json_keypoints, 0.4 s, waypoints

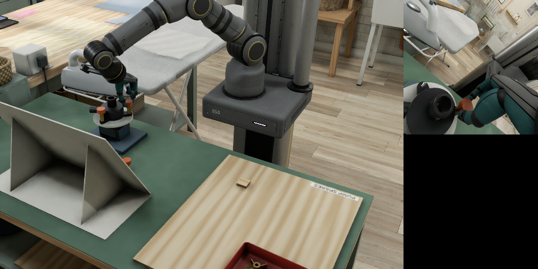R 386 -238 133, 0 0 -100, -99 13 0, 11, tips 12 23 104, 13 54 105, 6 38 52. Base. Camera 1377 570 811, -74 -41 -53, -49 87 1
{"arm": {"points": [386.3, -237.5, 253.5, 401.5, -240.0, 133.4, 370.7, -235.9, 133.5], "thumb": [12.2, 22.6, 104.2], "index": [12.5, 54.4, 105.3], "middle": [5.7, 38.1, 52.5]}, "base": [0.0, 0.0, 0.000]}

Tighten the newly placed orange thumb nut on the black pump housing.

{"arm": {"points": [386.7, -236.9, 254.0, 403.2, -235.9, 134.0, 370.1, -238.7, 134.0], "thumb": [12.2, 21.4, 104.2], "index": [12.5, 55.5, 105.4], "middle": [5.7, 38.1, 52.4]}, "base": [0.0, -1.2, 0.000]}
